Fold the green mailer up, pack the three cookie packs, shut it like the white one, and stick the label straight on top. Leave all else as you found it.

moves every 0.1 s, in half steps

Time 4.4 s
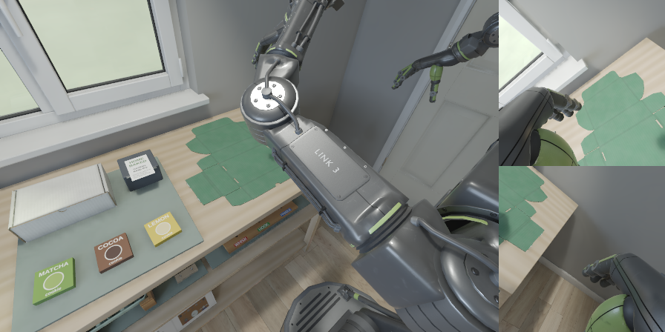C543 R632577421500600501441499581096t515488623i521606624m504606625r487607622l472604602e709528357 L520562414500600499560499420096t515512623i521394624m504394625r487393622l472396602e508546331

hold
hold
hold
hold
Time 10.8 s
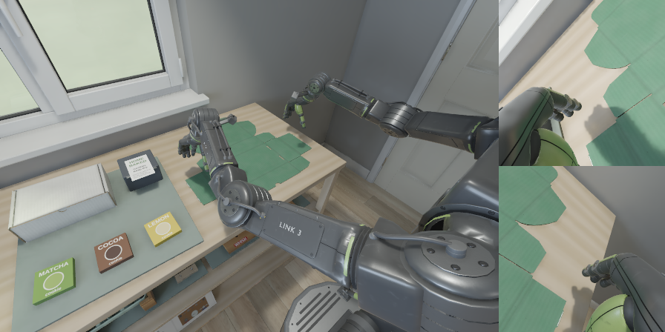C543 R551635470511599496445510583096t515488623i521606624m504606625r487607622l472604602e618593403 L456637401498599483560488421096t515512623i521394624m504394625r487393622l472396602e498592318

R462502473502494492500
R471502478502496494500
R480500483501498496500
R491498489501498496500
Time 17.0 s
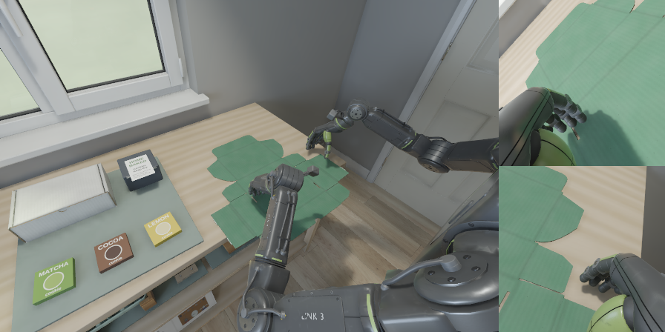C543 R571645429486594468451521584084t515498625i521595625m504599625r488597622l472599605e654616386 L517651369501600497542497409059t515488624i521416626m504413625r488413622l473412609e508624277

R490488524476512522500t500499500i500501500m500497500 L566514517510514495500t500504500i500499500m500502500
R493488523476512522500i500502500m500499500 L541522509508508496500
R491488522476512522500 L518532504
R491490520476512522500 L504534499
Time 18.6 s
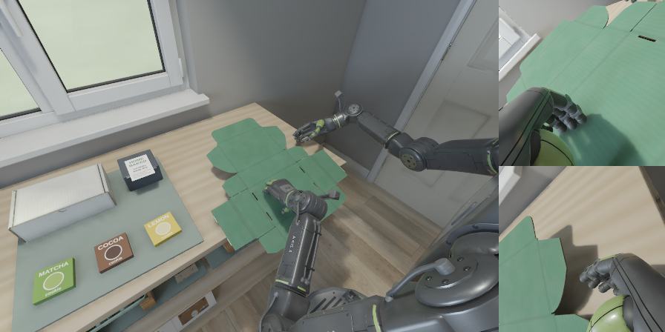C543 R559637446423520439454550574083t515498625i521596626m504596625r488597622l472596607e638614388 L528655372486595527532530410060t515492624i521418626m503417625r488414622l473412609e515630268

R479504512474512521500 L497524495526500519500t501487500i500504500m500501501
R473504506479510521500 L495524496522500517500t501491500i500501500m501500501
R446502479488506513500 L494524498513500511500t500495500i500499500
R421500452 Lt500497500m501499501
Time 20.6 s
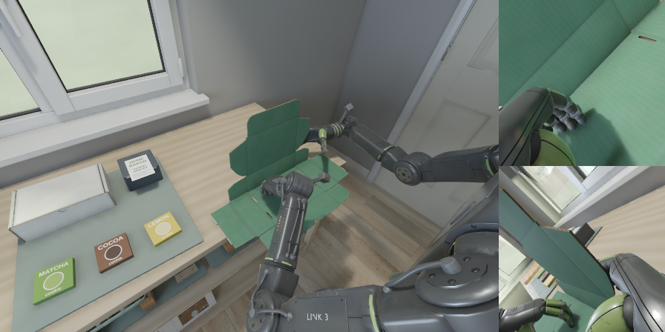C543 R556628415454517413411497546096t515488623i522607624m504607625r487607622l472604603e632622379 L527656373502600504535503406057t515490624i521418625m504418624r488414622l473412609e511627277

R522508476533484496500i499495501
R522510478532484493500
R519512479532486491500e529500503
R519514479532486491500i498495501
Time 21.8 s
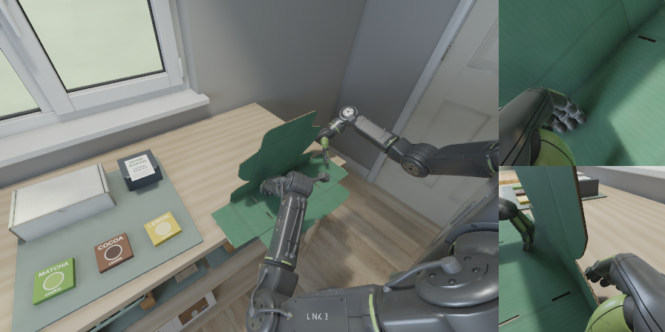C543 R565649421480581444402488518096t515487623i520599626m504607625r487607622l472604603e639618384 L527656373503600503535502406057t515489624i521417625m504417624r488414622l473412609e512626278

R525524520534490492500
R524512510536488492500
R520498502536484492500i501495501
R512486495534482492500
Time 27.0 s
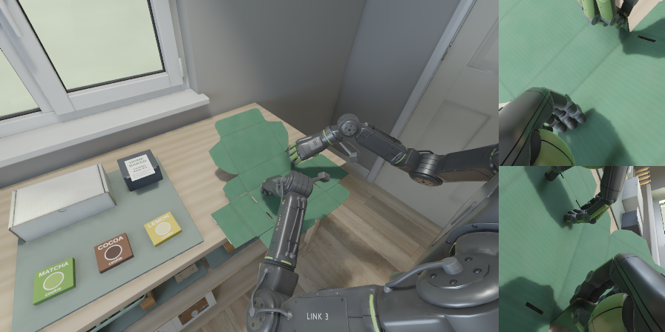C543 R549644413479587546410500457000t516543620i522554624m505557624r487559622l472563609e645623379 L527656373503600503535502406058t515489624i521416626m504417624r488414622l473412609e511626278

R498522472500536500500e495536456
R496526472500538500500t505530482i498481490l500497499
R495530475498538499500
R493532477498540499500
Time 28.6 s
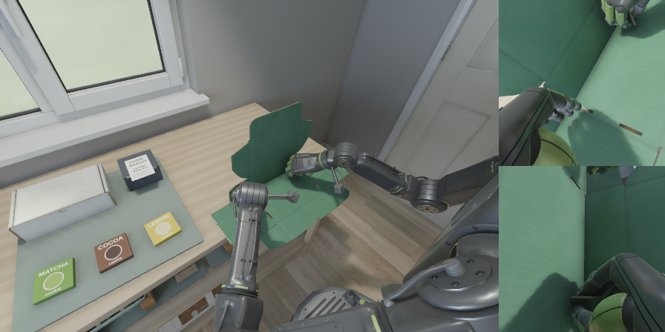C543 R547654405496585553400497497000t515544620i519555624m505555623r488554620l473559609e641635362 L503650357501600501499501400096t515512623i521394624m504394625r488394622l473397603e496613260

L416500455499536502500
L418500460499536502500
L433500475499532502500
L453500496499526502500
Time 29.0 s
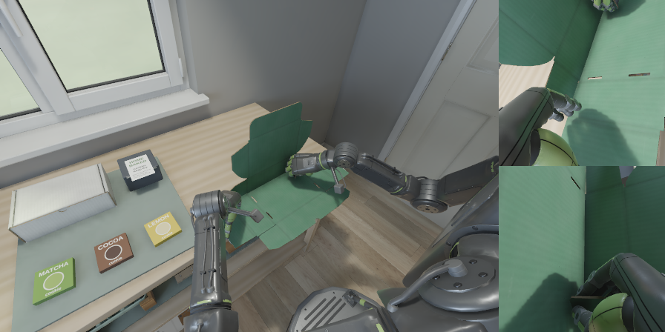C543 R547654405496585553400497497000t515544620i519555624m505555623r488554620l473559609e641635362 L489650349500600501476501403096t515512623i521394624m504394625r487393622l472396602e490605253

L463502509499522502500
L467502513501520503500
L466502514501518503500
L467502519499520504500
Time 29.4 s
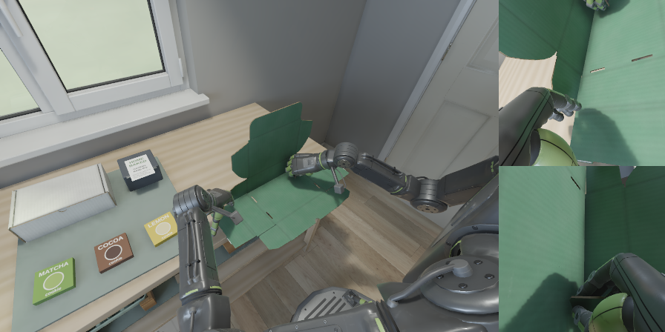C543 R547654405496585553400497497000t515544620i519555624m505555623r488554620l473559609e641635362 L480651351499600502460501408096t515512623i521394624m504394625r487393622l472396602e489604258

L465502525499520504500
L467504525499520502500
L464504535499522502500
L458502554501526503500
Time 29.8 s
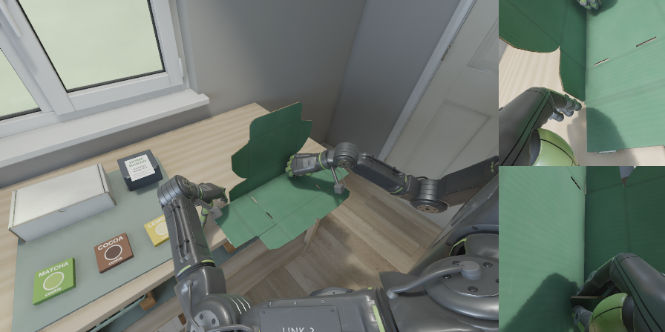C543 R547654405496585553400497497000t515544620i519555624m505555623r488554620l473559609e641635362 L472651357497600502445500416096t515512623i521394624m504394625r487393622l472396602e489603269

L459502558502524501500
L477502535500514500500
L493502510
hold
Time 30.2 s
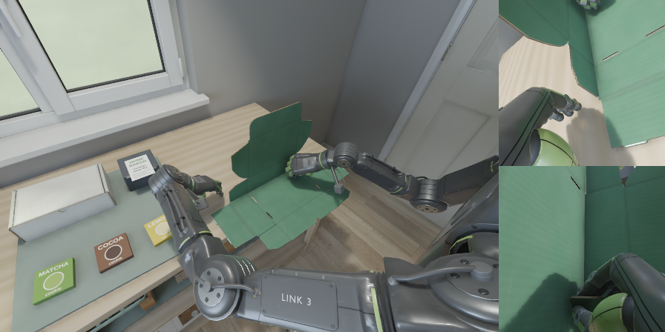C543 R547654405496585553400497497000t515544620i519555624m505555623r488554620l473559609e641635362 L468651364498600502438500422096t515512623i521394624m504394625r487393622l472396602e490600284

hold
L499500502
hold
L498500506
L498502506
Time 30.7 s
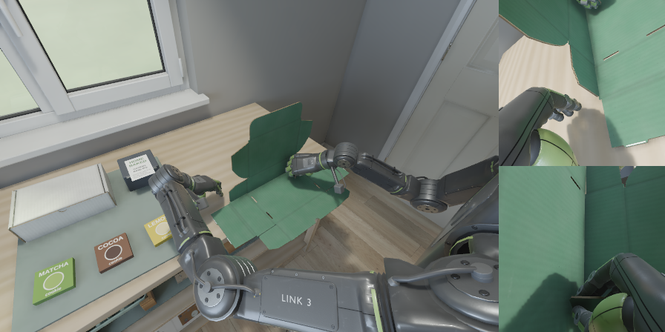C543 R547654405496585553400497497000t515544620i519555624m505555623r488554620l473559609e641635362 L468651364497600503438500421096t515512623i521394624m504394625r487393622l472396602e490600284

L499502504
hold
hold
L532502512494500498500
L562504517490500497500
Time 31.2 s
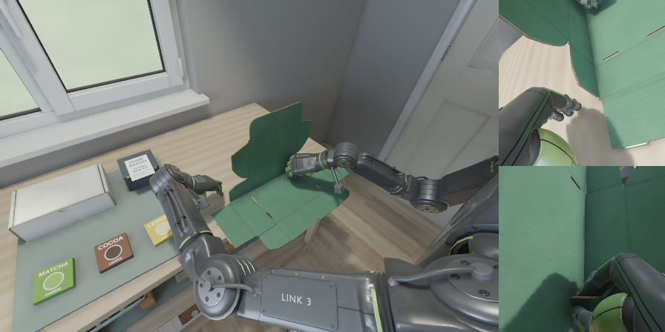C543 R547654405496585553400497497000t515544620i519555624m505555623r488554620l473559609e641635362 L470651365498600501438500421096t515512623i521394624m504394625r487393622l472396602e491600284

L566506496489502494500
L555504467491502495500
L554506454496504499500e493512437
L559504458
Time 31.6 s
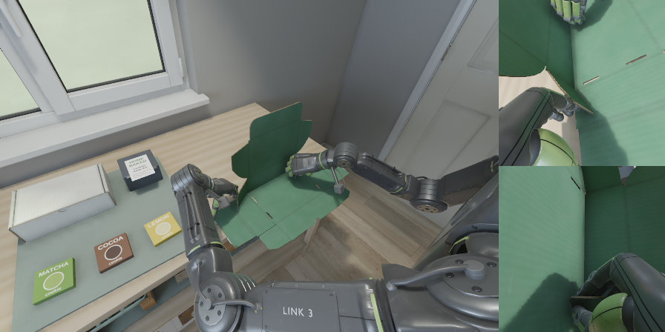C543 R547654405496585553400497497000t515544620i519555624m505555623r488554620l473559609e641635362 L484652359500600495437496422096t515512623i520394624m504394625r487393622l472396602e490604276

L564502470500504500500
L566502485502504501500i501499500
L564502510i502499500
L562502530
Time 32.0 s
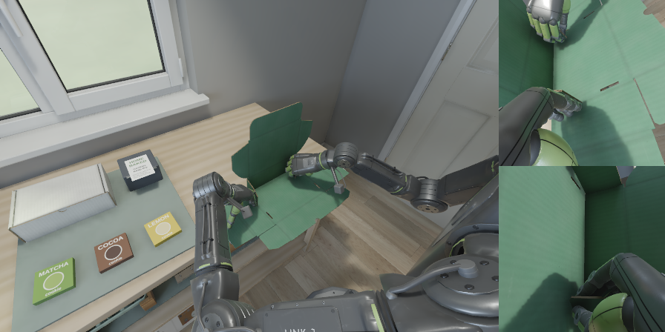C543 R547654405496585553400497497000t515544620i519555624m505555623r488554620l473559609e641635362 L498653356499600497435497424096t515512623i521395624m504394625r487393622l472396602e491606268

L556502543i500499500
L549502545
L542500547m500499500
L540500538501500503500
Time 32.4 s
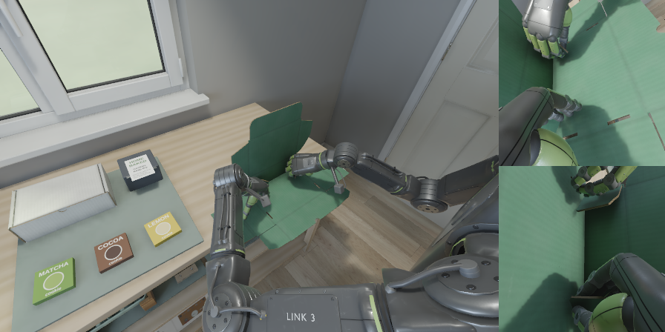C543 R547654405496585553400497497000t515544620i519555624m505555623r488554620l473559609e641635361 L509653365499600497435497424096t515512623i521395625m504394625r487393622l472397603e494609276

L542498499512498510500l500498499
L545496456523498520500
L551496432528498524500
L558496430528498524500
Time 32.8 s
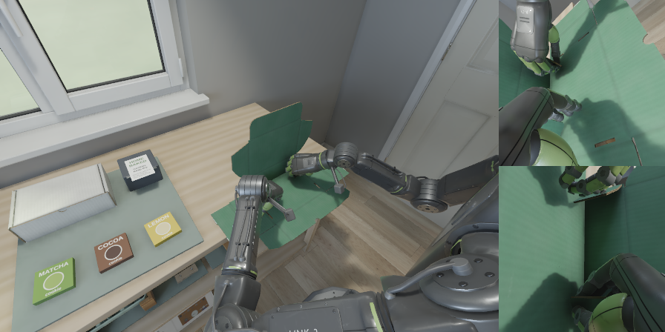C543 R547654405496585553400497497000t515544620i519555624m505555623r488554620l473559609e641635361 L517652360489599508437499423096t515512623i521395625m504393625r487393622l472396602e494611264

L562500431528500524500
L566502431528500524500
L568504429528500524500
L567510429528500524500
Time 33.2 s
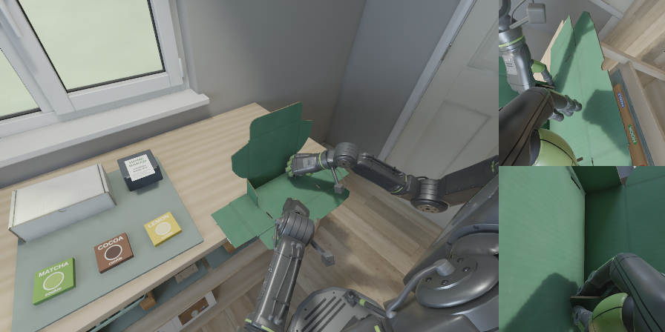C543 R547654405496585553400497497000t515544620i519555624m505555623r488554620l473559609e641635362 L532652344470590531437506423096t515512623i521395625m504393625r487393622l472395602e499614243

L563524434526500523500
L557540440521500521500
L550562449516498522500
L538580460514498521500
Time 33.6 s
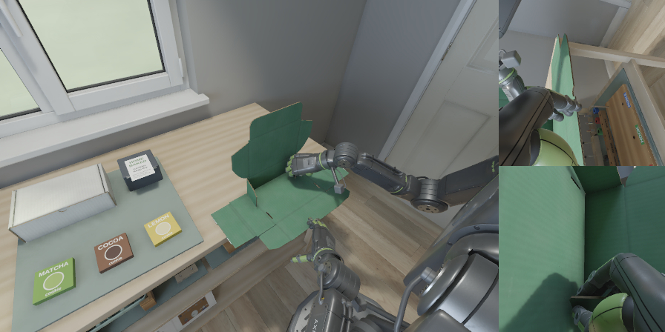C543 R547654405496585553400497497000t515544620i519555624m505555623r488554620l473559609e641635362 L545659330456578545436509423096t515512623i521395625m504393625r487393622l472395602e515619225

L517592485511500518500
L495590509508502513500
L477548533504502508500
L467494544499500502500
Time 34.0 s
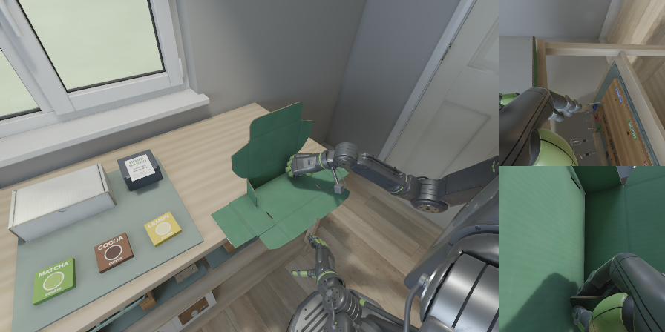C543 R547654405496585553400496497000t515544620i519555624m505555623r488554620l473559609e641635362 L546675329449570550435508424096t515512623i521395625m504393625r487393622l472395602e527624221

L473448538495500494500
L484424524493500489500
L484414524487500481500l497500500
L482418532483500476500
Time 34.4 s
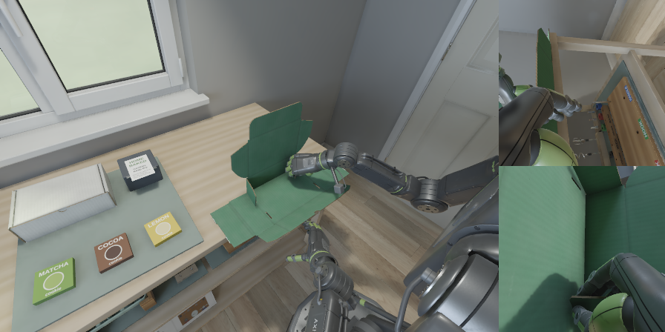C543 R547654405496585553400497497000t515544620i519555624m505555623r488554620l473559609e641635362 L542664336453574548435508424096t515512623i521395625m504393625r488393622l475397603e514621230

L475428538480500471500l495498499
L472438543479498468500l495499500
L470450549476494471500
L468464555474490475500l494499500
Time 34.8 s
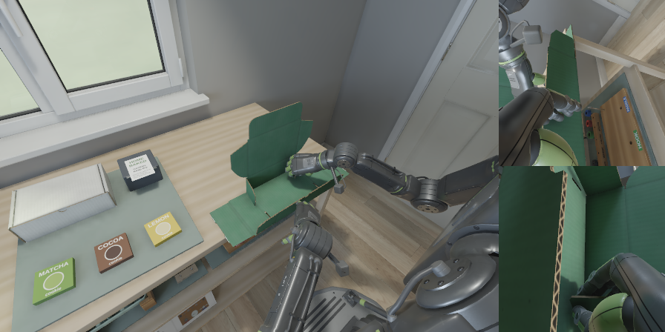C543 R547654405496585553400496497000t515544620i519556624m505555623r488554620l473559609e641635361 L536651344471590532438508422096t515512623i521395625m504393625r488393622l474398603e500615245

L470480554473486479500l494498499
L474492542472484483500l496498499
L474490502481494488500r497497499l501498499
L471486457490506493500l503499500
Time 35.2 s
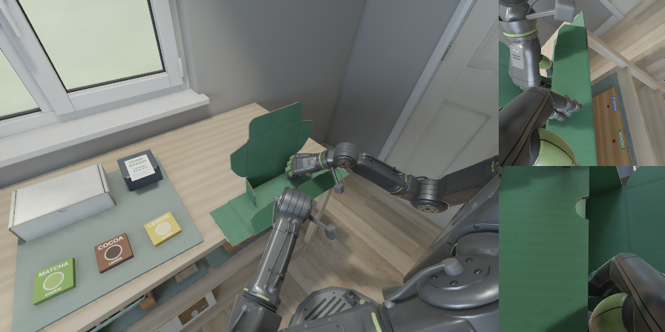C543 R547654405495585553400496497000t515544620i519556624m505555623r488554620l473559609e641635361 L532648349481597514444501417096t515512623i521395625m504393625r490393621l469395602e497614257

L464492428495508496500r496499500
L459500418r496500500
L456508421498496499500r496501501
L456514427498490499500
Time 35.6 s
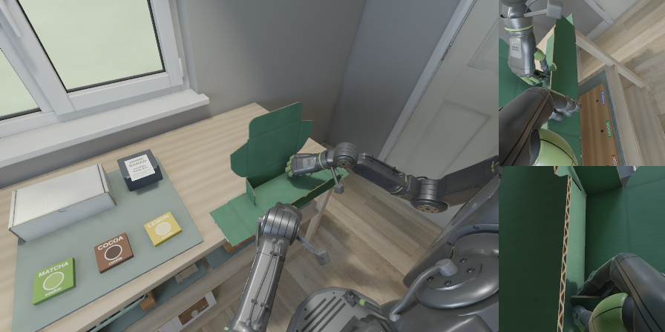C543 R547654405496585553400496497000t515544620i519556624m505555623r488554620l473559609e641635361 L524647333483598513442500419096t515512623i521395625m504393625r487392621l472395602e492601238

L456520440498480499500
L454526452500472500500
L453528468501470498500r500501500
L453528483501474496500l501502502
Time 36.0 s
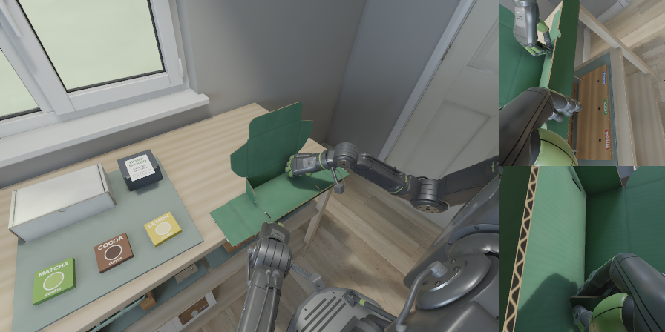C543 R547654405495585553400496497000t515544620i519556624m505555623r488554620l473559609e641635361 L515651322481598511457502410096t515512623i521395625m504393625r488393622l470392600e492589225

L455518515504486493500l502505503
L461508544509498490500l502504503
L468496561512504489500l503504502
L476484564512506489500r499499499l500499500
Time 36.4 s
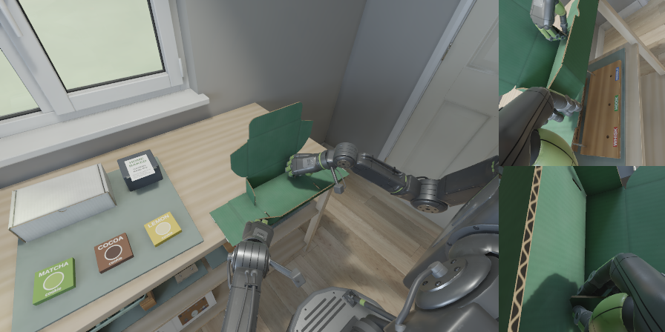C543 R547654405496585553400496497000t515544620i519556624m505555623r488554620l473559609e641635362 L507654328487598516461510408096t515512623i521395625m504393625r487394622l472397603e492591228

L485480562508510488500l500499499
L495480561504512487500
L512482562498516487500r501499500
L528488559492522485500
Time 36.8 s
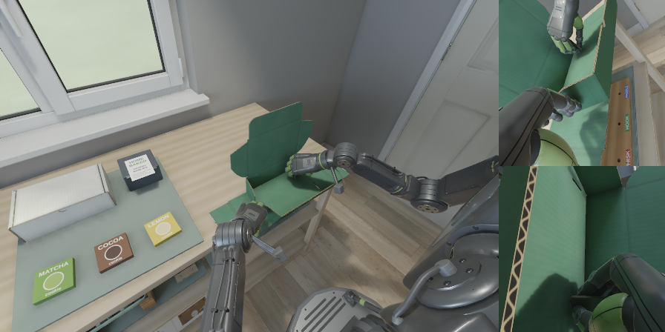C543 R547654405496585553400497497000t515544620i519556624m505555623r488554620l473559609e641635361 L505650340497598521456517412096t515512623i521395625m504394625r486393621l473399604e491598238

L543494549487524488500
L553502538484524491500l499496498
L555512526479524493500
L546514514480522498500i500496499
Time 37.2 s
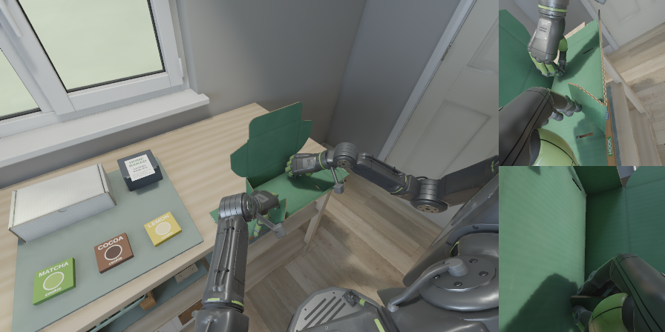C543 R547654405496585553400496497000t515544620i519556624m505555623r488554620l473559609e641635361 L517650349509599508440511421096t515512623i521396625m504393625r487393621l472397603e491605254

L501490498491510508500
L451466482505496518500i501497499
L424458468514488523500
L423470457517486526500i501500500
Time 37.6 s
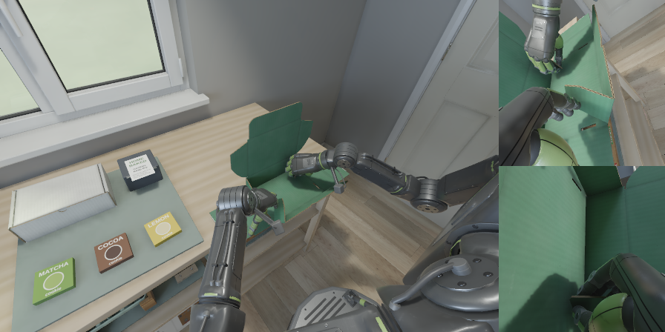C543 R547654405495585553400496497000t515544620i519556624m505555623r488554620l473559609e641635361 L512646346500600506438505422096t515512623i521392624m504393625r487393621l472395602e488600250

L445494447516484528500i500502501
L476516438514486528500
L507538433513488525500
L526550431514488523500
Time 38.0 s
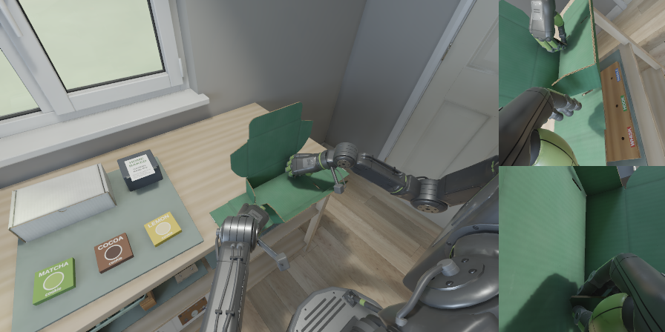C543 R547654405496585553400496497000t515544620i519556624m505555623r488554620l473559609e641635361 L502646334479596517446503416096t515512623i521394624m504393625r487393621l472395602e490590232

L536552434512490521500
L536548440511492518500
L531546447509492518500
L518530468505494512500
